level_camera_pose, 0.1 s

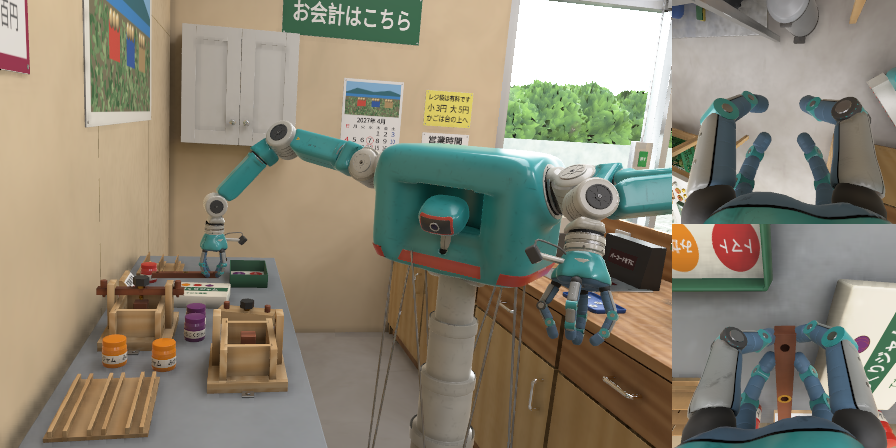R -353 498 1694, -1 100 1, -57 0 -82, 24, tips 0 -17 122, 21 0 122, 0 20 123, -18 0 122. L 385 303 815, -15 91 -39, -83 9 54, 44, tips 0 29 123, 29 0 123, 0 -29 123, -29 0 123. Base. Camera 1332, 1 19 98, 100 -6 0
R412625673499600501443500418024t500500500i500500500m500500500r500500500 L596576454485591461417509554044t500500500i500500500m500500500r500500500 B500500500

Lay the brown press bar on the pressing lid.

R412613672499600501443500418010t500523485i468500478m500467477r530500479 L596576454485591461417509554045
